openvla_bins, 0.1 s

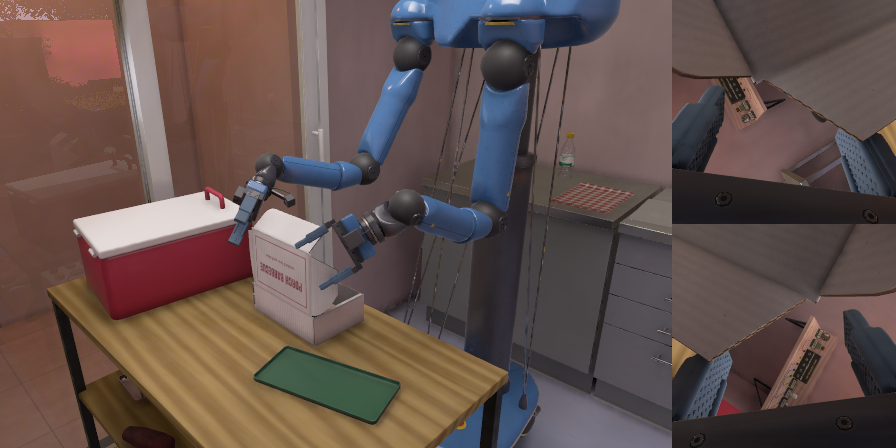R -234 13 1250, -26 74 -62, 31 -55 -78, 86. L -47 82 1060, -86 52 -1, 52 86 -6, 86. Base. Camera 674, -2 -93 -36

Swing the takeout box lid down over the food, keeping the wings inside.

128 128 128 128 128 128 234 128 128 128 128 128 128 232 128 128 128
